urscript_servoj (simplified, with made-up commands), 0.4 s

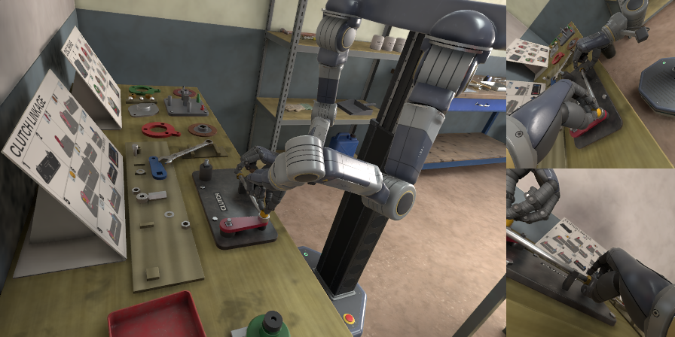R joints -17 -11 -33 82 -113 -56 114, 429 -3 43, 83 -1 -55, 55 -1 83, 13, tips 16 27 125, 15 66 125, 6 44 74, -10 40 66, -22 39 60. L joints 34 28 -27 87 54 -109 -81, 434 184 71, 1 -2 -100, 2 100 -2, 0, tips 15 -40 123, 25 -54 125, 6 -54 122, -10 -42 59, -21 -41 54. Torso joints 660. Base. Camera 743 694 527, -38 -77 -51, -92 36 15
right: servoj([-0.3037, -0.1964, -0.5765, 1.4383, -1.9698, -0.9749, 1.9826])
right: rq_move(221)
right: set_thumb([0.016, 0.027, 0.125])
right: set_index([0.015, 0.066, 0.125])
right: set_middle([0.006, 0.044, 0.074])
right: set_ring([-0.010, 0.040, 0.066])
right: set_little([-0.022, 0.039, 0.060])
left: servoj([0.5882, 0.4854, -0.4779, 1.5132, 0.9458, -1.9093, -1.4062])
left: rq_move(255)
left: set_thumb([0.015, -0.040, 0.123])
left: set_index([0.025, -0.054, 0.125])
left: set_middle([0.006, -0.054, 0.122])
left: set_ring([-0.010, -0.042, 0.059])
left: set_little([-0.021, -0.041, 0.054])
set_torso([0.660])
set_base([0.000, 0.000, 0.0000])

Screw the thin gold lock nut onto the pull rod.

right: servoj([-0.3031, -0.1954, -0.5767, 1.4414, -1.9651, -0.9717, 1.9781])
right: rq_move(239)
right: set_thumb([0.016, 0.032, 0.125])
right: set_index([0.015, 0.062, 0.125])
right: set_little([-0.021, 0.039, 0.060])
left: servoj([0.5884, 0.4794, -0.4812, 1.4931, 0.9374, -1.8973, -1.4209])
left: rq_move(254)
left: set_thumb([0.015, -0.044, 0.122])
left: set_index([0.023, -0.050, 0.124])
left: set_middle([0.006, -0.055, 0.124])
left: set_little([-0.021, -0.041, 0.053])
set_base([0.000, 0.000, -0.0003])
